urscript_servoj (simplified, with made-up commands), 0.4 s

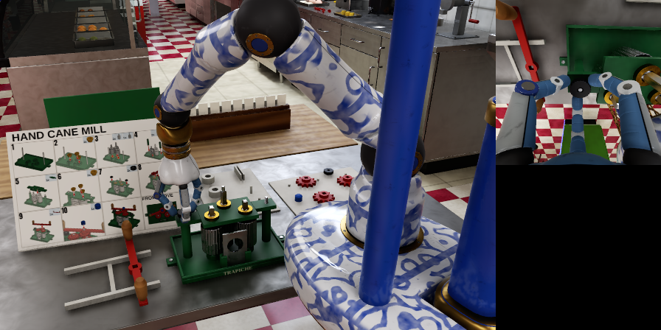R joints -78 41 -50 111 40 48 141, 398 273 137, 2 -2 -100, -70 -72 0, 31, tips 0 -22 145, 21 13 146, -21 10 146. Torso joints 581. Base. Camera -417 630 689, 75 -49 -44, -55 -83 -1
servoj([-1.3669, 0.7106, -0.8721, 1.9296, 0.6966, 0.8337, 2.4631])
rq_move(199)
set_thumb([0.000, -0.022, 0.145])
set_index([0.021, 0.013, 0.146])
set_middle([-0.021, 0.010, 0.146])
set_torso([0.581])
set_base([0.000, 0.000, 0.0000])

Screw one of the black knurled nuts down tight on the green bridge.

servoj([-1.3705, 0.7074, -0.8722, 1.9362, 0.6951, 0.8303, 2.4617])
rq_move(189)
set_thumb([0.000, -0.027, 0.147])
set_index([0.023, 0.013, 0.147])
set_middle([-0.023, 0.012, 0.147])
